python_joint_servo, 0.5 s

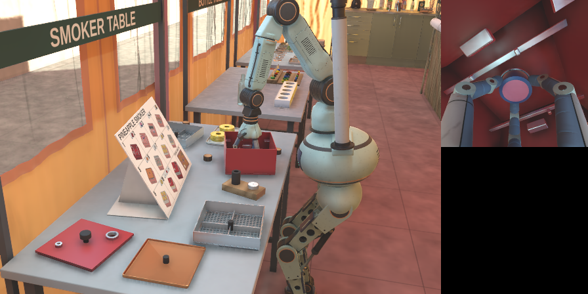R joints -28 22 138 -17 14 90, 264 156 44, 0 0 -100, 70 -72 0, 51, tips 0 -31 146, 29 18 146, -30 17 146. Torso joints 270. Base. Camera 6 1924 785, 19 -91 -37, -98 -22 2
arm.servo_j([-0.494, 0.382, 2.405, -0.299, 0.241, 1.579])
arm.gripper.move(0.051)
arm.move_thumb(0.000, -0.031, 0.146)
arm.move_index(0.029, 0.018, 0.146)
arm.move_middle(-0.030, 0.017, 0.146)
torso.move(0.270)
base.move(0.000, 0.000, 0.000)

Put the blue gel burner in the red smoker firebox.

arm.servo_j([-0.494, 0.382, 2.408, -0.307, 0.235, 1.585])
arm.gripper.move(0.058)
arm.move_thumb(0.000, -0.036, 0.146)
arm.move_index(0.034, 0.020, 0.146)
arm.move_middle(-0.034, 0.019, 0.147)
